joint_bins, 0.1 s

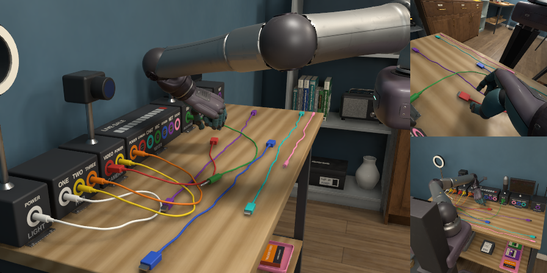R joints -44 94 -78 65 48 95 154, 552 -20 862, 13 -43 -89, -96 -28 0, 17, tips 15 24 124, 15 70 125, 7 43 74, -10 40 66, -21 39 59. Torso joints 727. Base. Camera 184 998 1196, 33 -89 -32, -94 -35 0

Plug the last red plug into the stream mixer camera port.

128 128 128 128 128 127 128 46 128 128 128 128 128 128 128 128 128 128 128 128 128 128 128 128 128 128 128
